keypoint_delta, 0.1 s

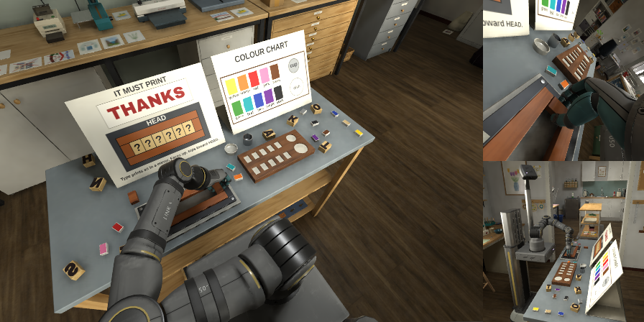R -78 632 364, -1 100 2, 84 0 54, 21, tips 12 22 104, 18 56 105, 3 56 104. Base. Camera 665, 0 80 60, 100 0 0

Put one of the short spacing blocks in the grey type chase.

R503501501513500508488500492t500505499i500497499m500497499 B500500500
